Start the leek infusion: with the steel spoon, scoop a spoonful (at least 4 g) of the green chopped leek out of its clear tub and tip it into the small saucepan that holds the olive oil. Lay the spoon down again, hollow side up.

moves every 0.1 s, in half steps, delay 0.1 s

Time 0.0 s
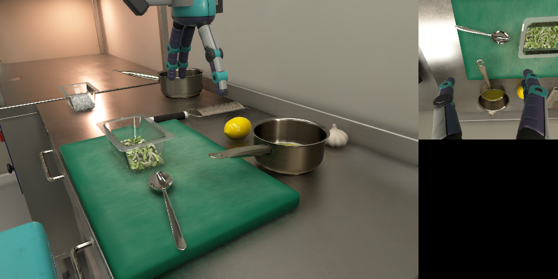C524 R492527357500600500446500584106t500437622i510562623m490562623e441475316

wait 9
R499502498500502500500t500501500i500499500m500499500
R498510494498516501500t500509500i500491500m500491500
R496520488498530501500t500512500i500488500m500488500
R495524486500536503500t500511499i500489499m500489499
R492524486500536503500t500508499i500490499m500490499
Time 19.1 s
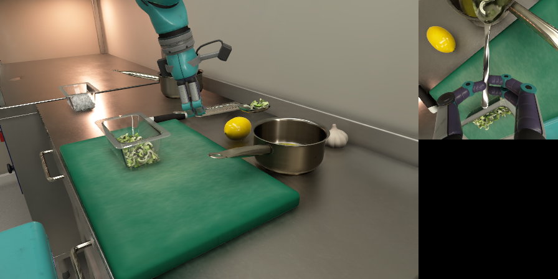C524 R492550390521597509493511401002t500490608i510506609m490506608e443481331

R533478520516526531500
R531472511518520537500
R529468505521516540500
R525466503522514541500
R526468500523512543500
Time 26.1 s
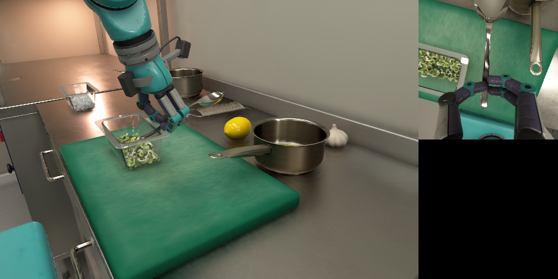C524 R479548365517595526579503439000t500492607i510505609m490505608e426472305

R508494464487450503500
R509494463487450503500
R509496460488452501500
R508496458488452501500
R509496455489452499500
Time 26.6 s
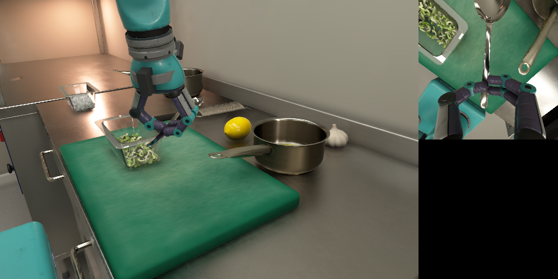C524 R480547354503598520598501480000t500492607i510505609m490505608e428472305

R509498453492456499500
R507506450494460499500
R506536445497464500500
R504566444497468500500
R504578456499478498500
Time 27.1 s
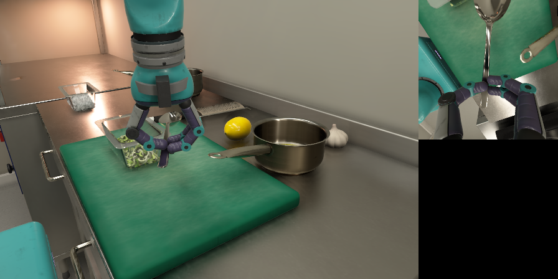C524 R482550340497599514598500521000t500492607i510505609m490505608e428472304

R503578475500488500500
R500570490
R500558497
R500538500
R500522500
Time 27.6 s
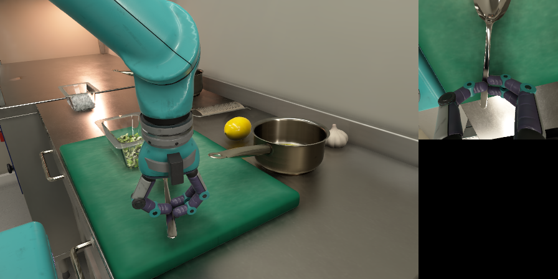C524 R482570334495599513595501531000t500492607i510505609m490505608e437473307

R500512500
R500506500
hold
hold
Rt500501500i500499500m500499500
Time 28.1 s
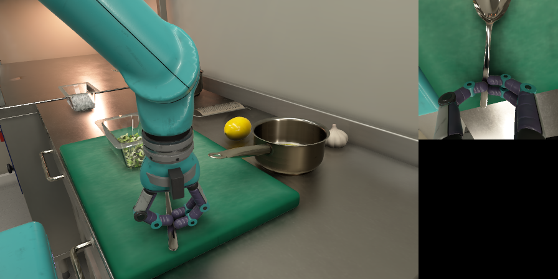C524 R482573334495599513595500531000t500492607i510505608m490505608e439474308

Rt500495501i500506500m500506500
Rt500489502i500512501m500512501
Rt500487503i500514501m500515501
Rt500487503
Rt500489502i500506500
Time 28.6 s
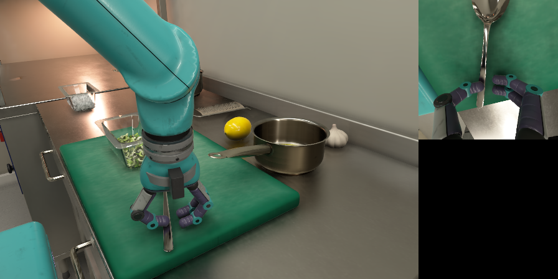C524 R482573334495599513595500531015t500485607i510515609m490514609e439474308

Rt500491502
Rt500496500
Rt500502499
Rt500504499
hold
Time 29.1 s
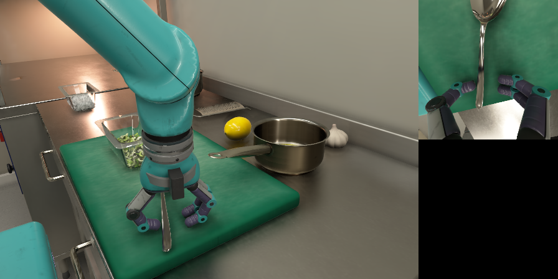C524 R482573334495599513595500531032t500474609i510521609m490520610e439474308

Rt500502500
hold
hold
R495500496500510500500
R490500493500520500500
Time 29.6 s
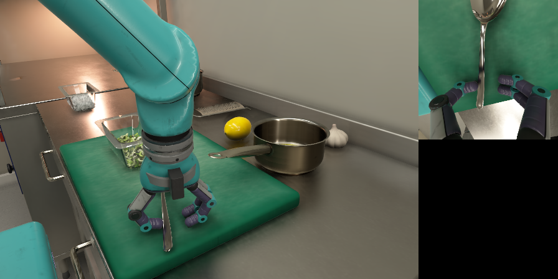C524 R482573334495599513595500531028t500478608i510521609m490520610e439474308

R487500490500522500500
R490500490500520500500
R495500494500514500500
hold
R500500500
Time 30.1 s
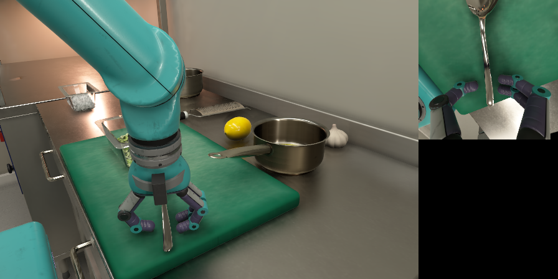C524 R480573332498599514599500514028t500478608i510521609m490520610e436473306

hold
hold
R500500503501500492500
R501500504502500483500
R498500504503500480500
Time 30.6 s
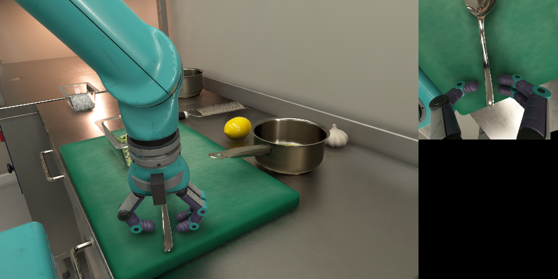C524 R480573332501599514599497514028t500478608i510521609m490520610e434472306

R498500504502500483500
R500500503503500490500
hold
hold
Rt500503501i500496500m500495500
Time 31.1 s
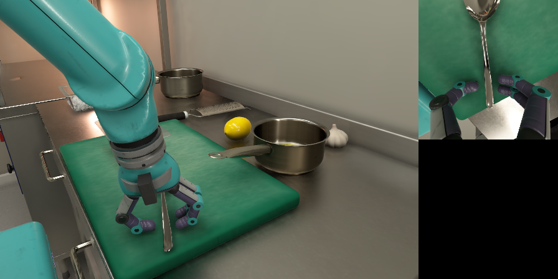C524 R480573333512598516598486514028t500479608i510521609m490520610e430472304

Rt500504501i500495500
Rt500504500i500495500m500495500
Rt500503500i500495500m500495500
Rt500503500i500495500m500495500
Rt500503500i500495500m500495500
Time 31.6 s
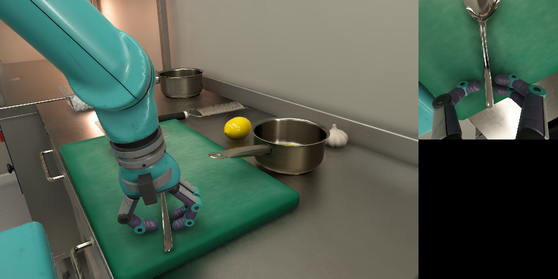C524 R480573333512598516598486514018t500483608i510515609m490515610e430472304

Rt500503500i500495500m500494500
Rt500504500i500495500m500494500
Rt500504500i500495500m500494500
Rt500499500i500495500m500499499
Rt500500499i500499500m500498499
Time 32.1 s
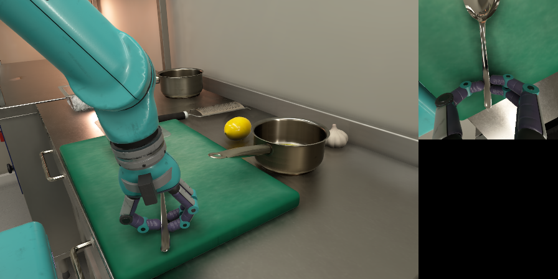C524 R480573333512598516598486514007t500487609i510508609m490508610e430472304

Rt500506496i500496497m500494496
Rt500513492i500492494m500489494
Rt500516490i500489492m500487491
Rt500512493i500491495m500489494
Rt500510494i500493496m500492496
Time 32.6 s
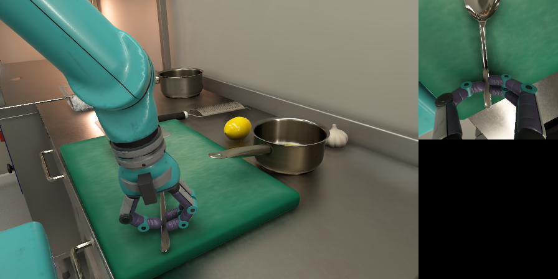C524 R480573333512598516598486514004t500488607i510506608m490506608e430472304

Rt500507496i500495498m500494498
Rt500504498i500497499m500496499
Rt500502499i500499500m500498500
R500500500
R500494500i500499499
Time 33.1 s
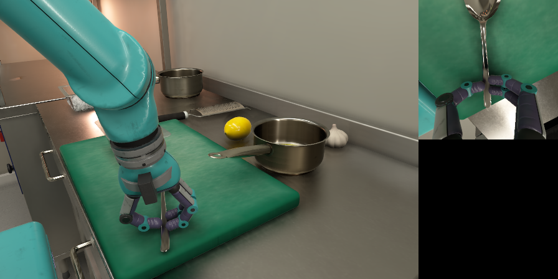C524 R480573333512598516598486514004t500488608i510506609m490506609e430472304

R500486500
R500476500
R500466500
R500454500
R500448500
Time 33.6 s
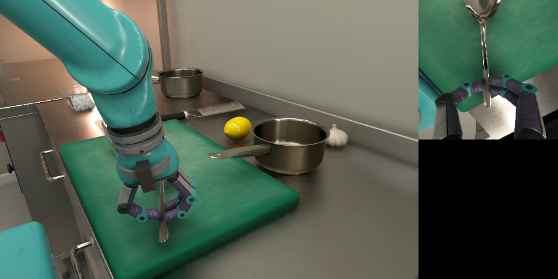C524 R480568333512598516598485514004t500488608i510507609m490506609e426471303

R500466500
hold
hold
hold
R500464520
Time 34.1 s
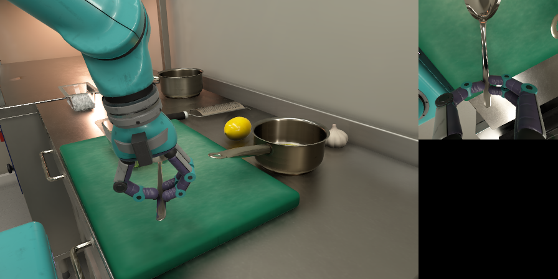C524 R480561333512598516598486514004t500488608i510507609m490506609e421471301

R501432540
R498434547497498500500
R500450546496496501500
R501460544491490502500
R501464544485486504500
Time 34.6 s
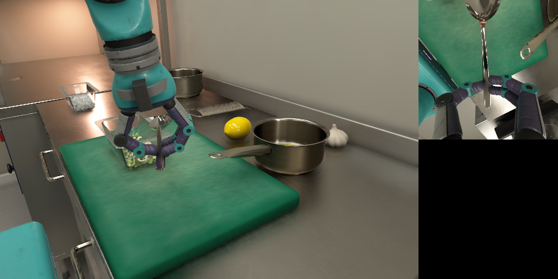C524 R480547342512598514598486515004t500488608i510507609m490506609e420471300

R499470541480482503500
R500478536478478501500t500503498m500499500
R500482530478478501500
R501486527476478501500
R500492523476480498500
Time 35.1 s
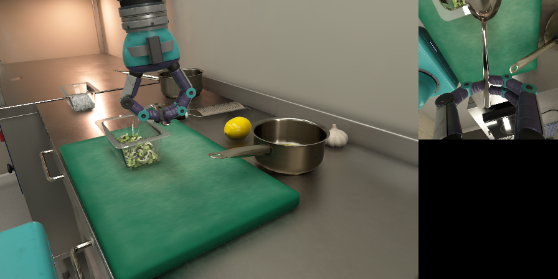C524 R480540352509600497593492535004t500488608i510507609m490506609e429472308

R499494521476480498500t500504498i500496498m500498500
R499496518475478497500
R499498516478480494500
R500500510488488497500
R500500503
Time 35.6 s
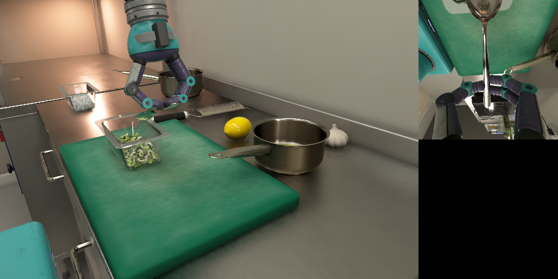C524 R480538357515596476585500553004t500488608i510507609m490506610e434474318

hold
hold
R495496506487500493500
R493492513475500484500
R489494521471500482500
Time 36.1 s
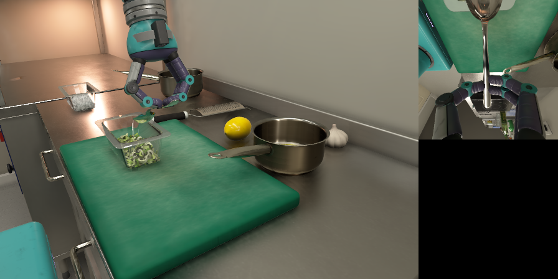C524 R480537358518594471584501555004t500488608i510507609m490506610e434475320

R487496520470500480500
R487500520470500480500
R486502521471500482500
R484504525471500482500
R484508525471500482500
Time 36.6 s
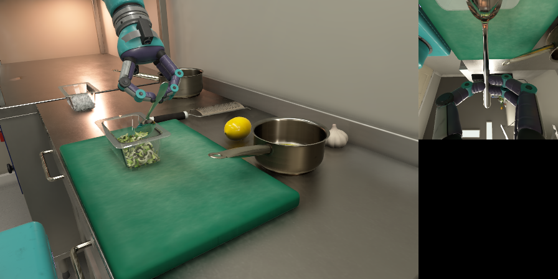C524 R476536363533578446584502554004t500489608i510507609m490506610e434480333

R486514524475500484500
R487520520480500487500
R491522512490500493500
R498522504
R502522499502500503500
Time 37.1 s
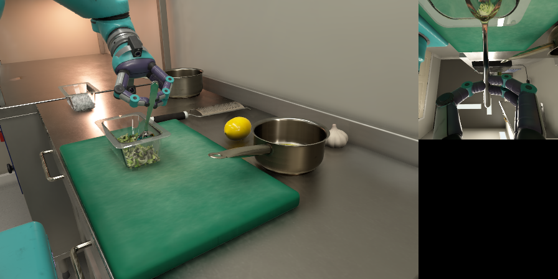C524 R473540369542560432584502554003t500489608i510507609m490506610e433487346

R503524498510500507500i500495497m500498500
R502524496520500513500
R502522496526500518500
R500522500529500518500
R496524505528500516500
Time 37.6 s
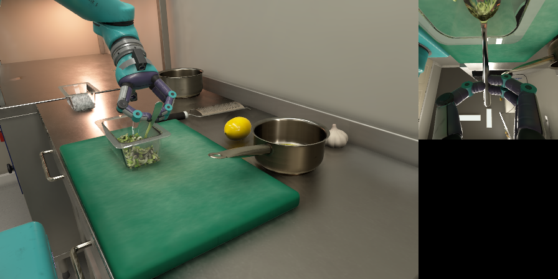C524 R473547368536572440584502554003t500489608i510506609m490506610e435485342

R493524510525500516500
R491522515524500514500
R489520516520500513500
R489518516519500511500
R489516519516500511500
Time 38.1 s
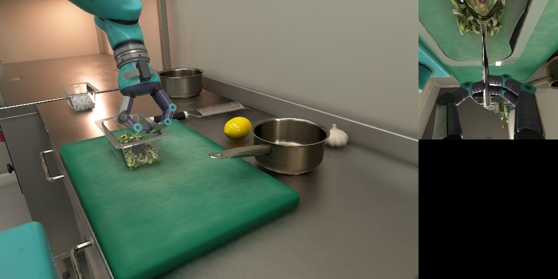C524 R471554372525587458584502554003t500489608i510506609m490506610e435482337

R487514520515500509500
R487512523510500507500
R486510521509500505500
R491506515
hold
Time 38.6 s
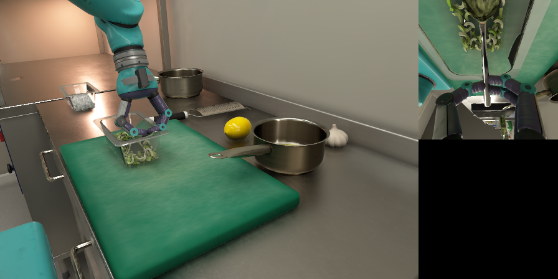C524 R468557377519593470584501555003t500488608i510506609m490505610e435482337

hold
hold
hold
hold
hold
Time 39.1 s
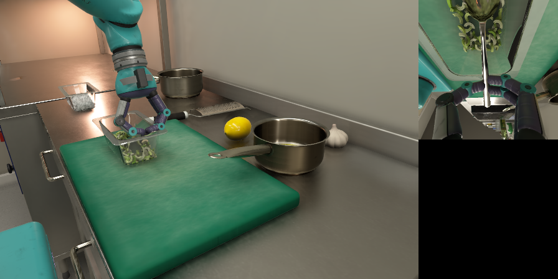C524 R467557378518594471584501555003t500488608i510506609m490505610e435482337

hold
hold
hold
hold
hold
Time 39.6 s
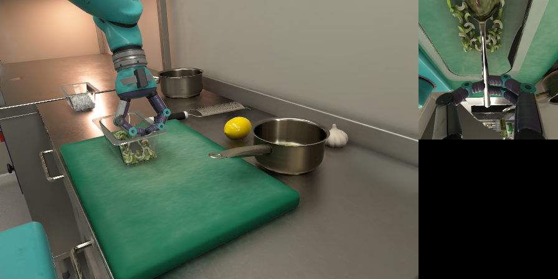C524 R467557378518594471584501555003t500488608i510506609m490505610e435482337

hold
hold
hold
hold
R503498498504498505500
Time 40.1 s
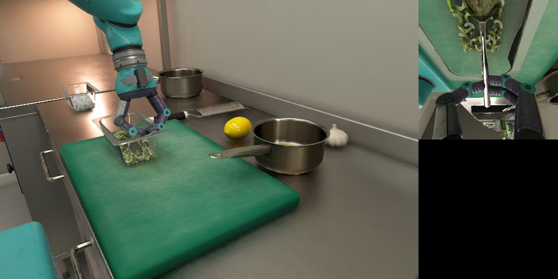C524 R467557378518594471584501555003t500488608i510506609m490505610e435482337

R506494495510496507500
R508494491519498511500
R505498491525500516500
R504502492527500519500
R504504495529500521500
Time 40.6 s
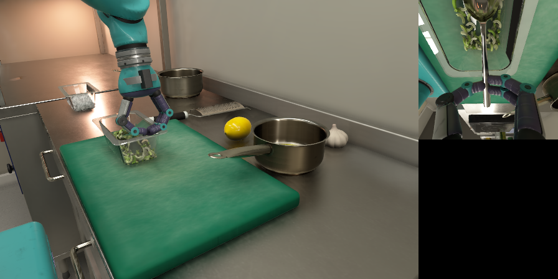C524 R468557377510598483583501556003t500489608i510506609m490505610e436479330

R502502496530500520500
R502502496529500518500
R500502497529500518500
R500500497529500521500
R503488490529500521500
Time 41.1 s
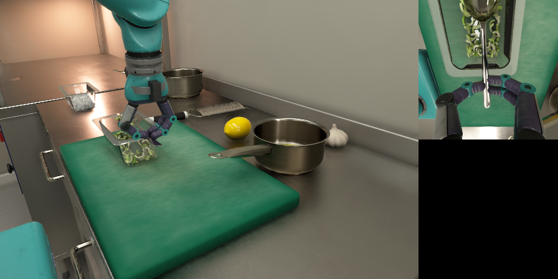C524 R468558377492599511583500556002t500489608i510505609m490505610e437476321

R502478486528500516500
R500484490517500509500
R500494497
hold
hold
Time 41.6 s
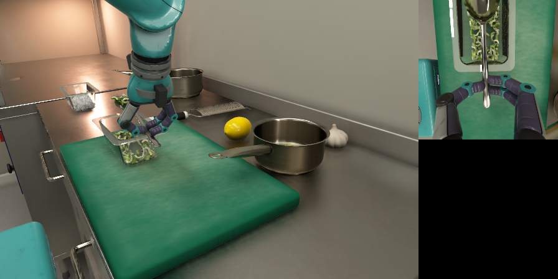C524 R468554375481594530583499556002t500489608i510505609m490505610e437474316

hold
hold
R500500497500506500500
R502500493501514502500
R507498490501524502500
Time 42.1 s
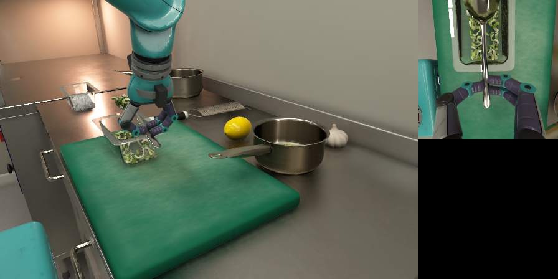C524 R468554375481594530584499554002t500489608i510505609m490505610e436474315

R509498488500532500500
R509498488500540500500
R510498487500546500500
R511498489500548500500
R509498493500548500500
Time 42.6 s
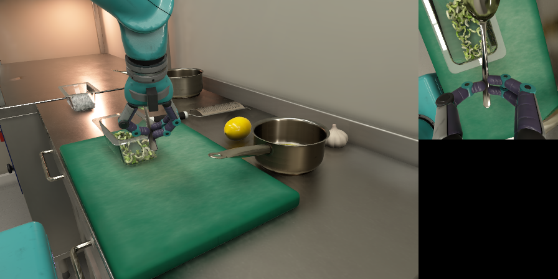C524 R471554372491593534597500524002t500489608i510505609m490505610e433473311

R508498494498550501500
R509496495498550501500
R510496497501550502500
R510496500501550502500
R511498501501550502500
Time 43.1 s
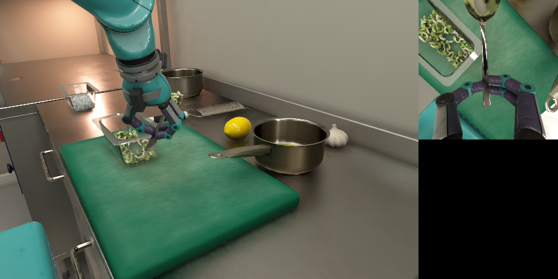C524 R474553370507594535597501477002t500489608i510505609m490505610e429472308

R511498504501548502500
R511496504501548502500
R510496507501550502500
R512496509501550502500
R512496509501550502500
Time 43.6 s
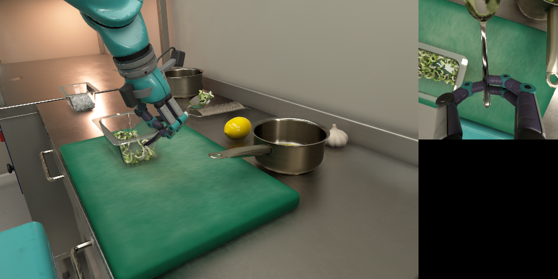C524 R477553371520594529576503436002t500489608i510505609m490505610e428472308

R513496510503550500500
R515494513503550500500
R521496524501550504500
R528496536502550509500
R531496547503548510500
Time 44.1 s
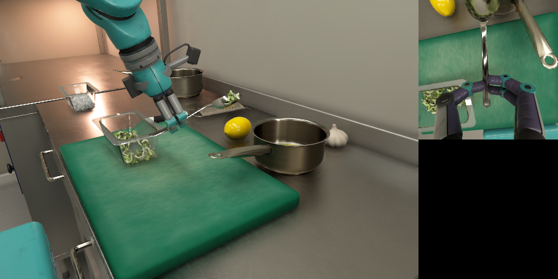C524 R482551375530594518538505408002t500489608i510505609m490505610e431473314

R535496552504548512500
R540494555505546516500
R543494555507544519500
R541492547510538520500
R537486535513530523500
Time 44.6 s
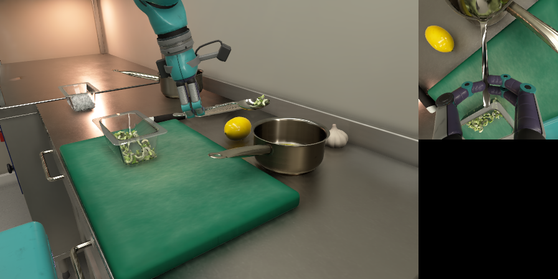C524 R492550389521597509493511401002t500489608i510505609m490505610e443481331

R534478522516524531500
R531472511518520537500
R528468506521516540500
R525468503522514541500
R526468500523514543500
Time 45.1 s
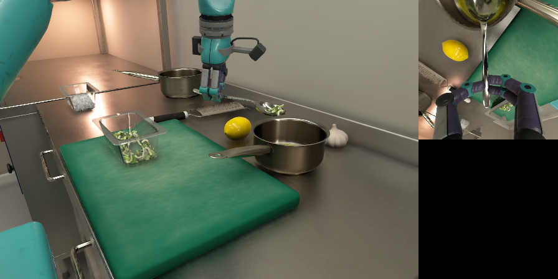C524 R500544395494598521465518408002t500489608i510505609m490505610e457490336

R524470499525512542500
R528472496526512540500
R528476494529512538500
R530480490531514537500
R532482486530518535500
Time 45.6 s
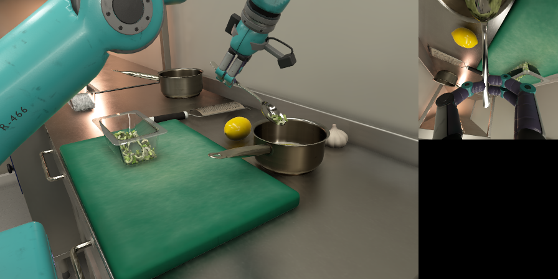C524 R507535395463581546447522418002t500489608i510505609m490505610e473503334

R530484487532522531500
R527488486531528527500
R521490489527532519500
R518494491524536514500
R515496493523538510500
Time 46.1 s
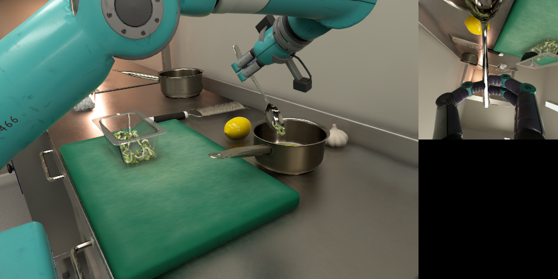C524 R514531392459552575424526440002t500489608i510505609m490505610e477501324

R514496495522542509500
R512496496520544507500
R508496497519546505500
R506498498516546505500
R504498499514546502500
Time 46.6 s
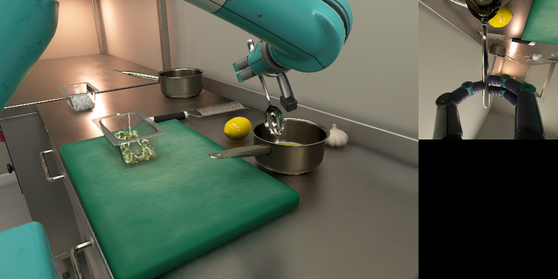C524 R518529391490532594406527481002t500489608i510505609m490505610e466488317

R504498499513548500500
R502500499513548500500
R499500498512542499500
R500500500508534497500
R501498502506526498500
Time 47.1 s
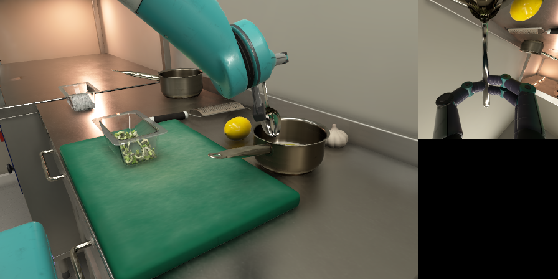C524 R520529391531520593407526525002t500489608i510505609m490505610e454480315

R500500500504520499500
hold
hold
hold
R501498502498494501500
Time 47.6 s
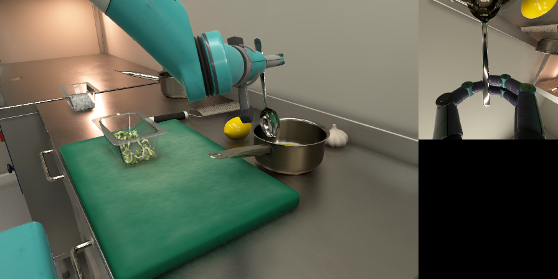C524 R520529390544517588412527539002t500489608i510505609m490505610e450478316

R500498500497486502500
R502500499496478501500
R502500499494470502500
R500498500491460502500
R500498500488454501500
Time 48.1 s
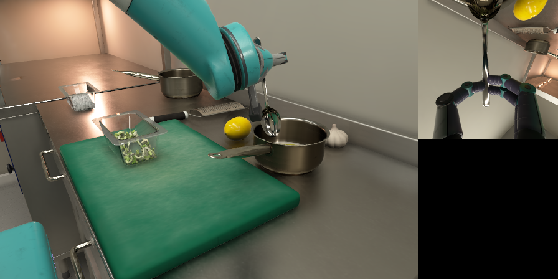C524 R520529391529520593407526524002t500489608i510505609m490505610e454480315

R498502501486452501500i500498498m500497498
R496502501483452498500
R493502500482454496500
R490502503482454493500
R489502506481454492500
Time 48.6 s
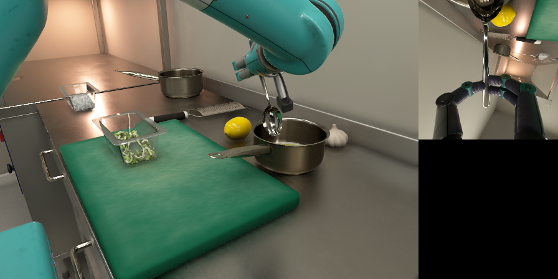C524 R518529391488534593406527478002t500489608i510506609m490505609e467488317

R489502506478456491500
R486502505477460490500
R482502506477464487500
R477504510475468484500
R475508514473470478500
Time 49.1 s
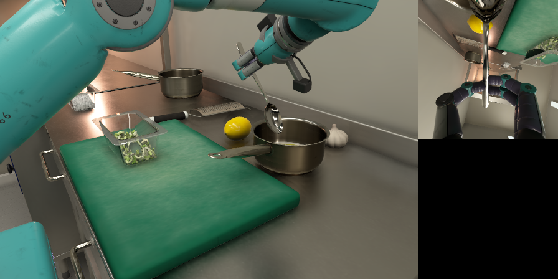C524 R514530392458554573426525438002t500489608i510506609m490505609e477502325

R473510514471476472500
R470514513470480468500
R469514512470482465500
R471518508471486462500
R472522504474488460500
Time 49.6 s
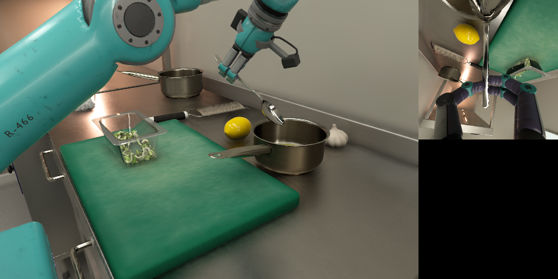C524 R506534395463582544448521417002t500489608i510506609m490504609e474504335

R473526501475488458500
R474528500477488457500
R476530498477486457500
R475530494479484456500
R471528489481482459500
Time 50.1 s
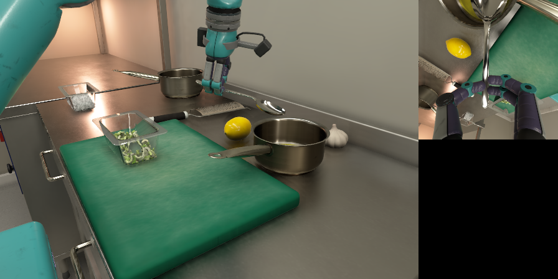C524 R500543395495598520467518407002t500489608i510506609m490504609e457490336

R465520481483476465500
R464512472487472470500
R461508459490466477500
R460506448493458481500
R460504442494454482500
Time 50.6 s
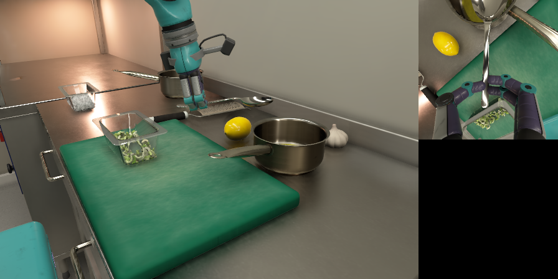C524 R491548388523597510496511401002t500489608i510506609m490504609e441480329

R462504444493454485500
R467504450496454488500
R471502459497452492500
R477500470496452495500
R483500481499452498500
